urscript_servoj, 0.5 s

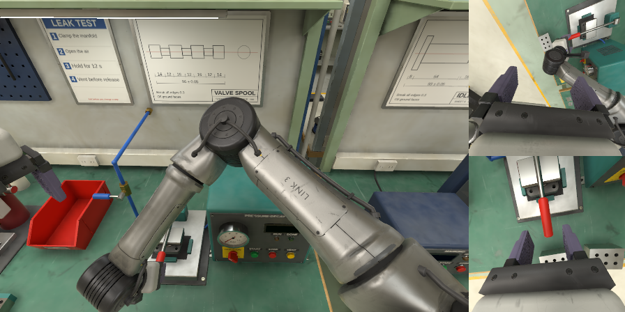R joints 106 24 -128 110 -105 80 -33, 509 -181 175, 25 -43 -87, -87 -50 0, 52. L joints 122 0 -98 65 122 -97 65, 521 -73 504, 0 0 -100, 0 -100 0, 94. Torso joints 416. Base. Camera 205 -73 727, 41 -67 -62, -85 -52 0
servoj([1.8531, 0.4253, -2.2344, 1.9149, -1.8250, 1.4020, -0.5836]) # right
rq_move(114) # right
servoj([2.1301, 0.0048, -1.7031, 1.1338, 2.1313, -1.6972, 1.1283]) # left
rq_move(0) # left
set_torso([0.416])
set_base([0.000, 0.000, 0.0000])

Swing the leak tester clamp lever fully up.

servoj([1.6679, 0.4033, -2.2326, 1.8221, -2.0568, 1.5230, -0.5311]) # right
rq_move(222) # right
servoj([2.1303, 0.0045, -1.7028, 1.1322, 2.1313, -1.6977, 1.1276]) # left
set_base([0.000, 0.000, 0.0002])
